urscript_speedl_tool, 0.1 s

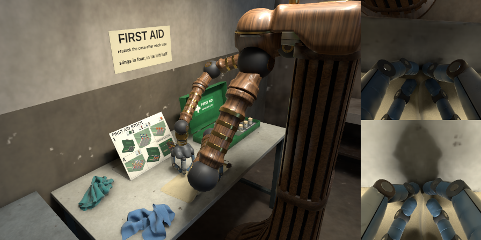R -23 859 1236, 0 100 -1, 99 0 10, 24, tips 0 -17 179, 18 0 180, 1 27 179, -23 -1 179. L 127 860 1116, 0 100 0, 10 0 -99, 21, tips 0 17 179, 18 0 179, 1 -23 179, -23 1 179. Base. Camera 1678, -2 40 92, 100 5 0

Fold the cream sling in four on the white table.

speedl(in_tool([-0.008, 0.005, 0.000, 0.00, 0.00, 0.00]), a=5) # right
rq_move(229) # right
set_thumb([0.000, 0.020, 0.001]) # right
set_index([-0.017, 0.000, -0.004]) # right
set_middle([0.000, 0.000, 0.000]) # right
set_ring([0.014, 0.001, 0.000]) # right
speedl(in_tool([-0.004, -0.007, 0.004, 0.00, 0.00, 0.00]), a=5) # left
rq_move(238) # left
set_thumb([0.000, -0.015, 0.001]) # left
set_index([-0.018, 0.000, 0.001]) # left
set_middle([-0.002, 0.015, -0.004]) # left
set_ring([0.016, 0.000, -0.004]) # left
set_base([0.000, 0.000, 0.00])
